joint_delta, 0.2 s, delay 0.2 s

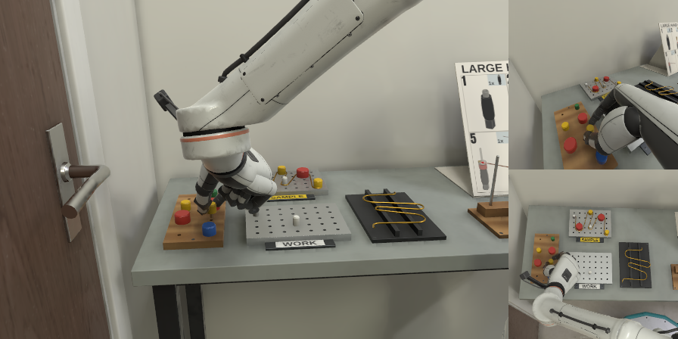R joints -11 18 112 -81 65 148, 678 -76 871, 58 -12 -81, -21 -98 0, 4, tips 22 48 176, 23 84 178, 9 62 93, -14 58 83, -30 59 75. Torso joints 385. Camera 222 514 1196, 49 -80 -33, -86 -51 -3

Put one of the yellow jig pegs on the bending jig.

R554412556563439464496t501507498i501494498m500501496r500502497l500501498
